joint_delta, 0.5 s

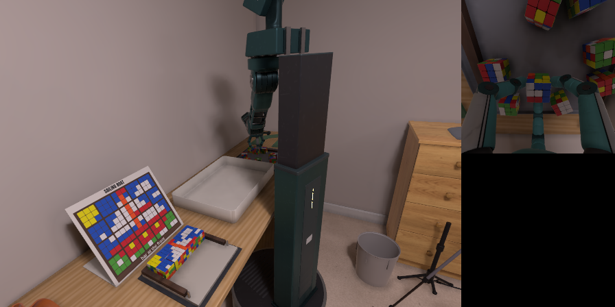R joints 36 35 60 -36 -77 -113, 463 -356 851, 0 0 -100, 17 99 0, 44, tips 0 -30 152, 27 16 151, -26 15 151. Torso joints 723. Base. Camera -584 768 1443, 71 -60 -38, -66 -75 -7

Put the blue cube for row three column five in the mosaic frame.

R388361878541343286485t500512496i486492494m513492495 B500500500
